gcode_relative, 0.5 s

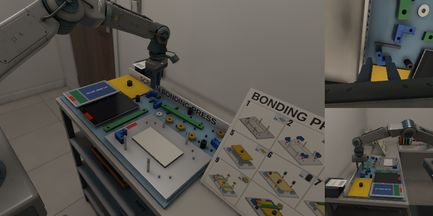R 733 89 896, 0 0 -100, -98 -22 0, 27. Base. Camera 162 -456 1323, 62 53 -58, 69 -72 7

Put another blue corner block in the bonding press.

G91 G1 X-0.3 Y1.8 Z-31.5 A0.0 B0.0 C0.5 S26.8
